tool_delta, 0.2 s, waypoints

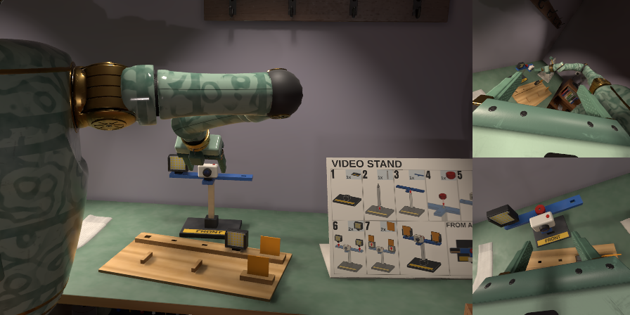R -75 394 1318, 15 74 66, 97 0 -22, 78. L -606 139 1210, 97 10 20, 22 -39 -89, 110. Camera 626, 0 27 96, 100 -1 0

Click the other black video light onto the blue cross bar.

R391585547493492507500 L500500500500500500500
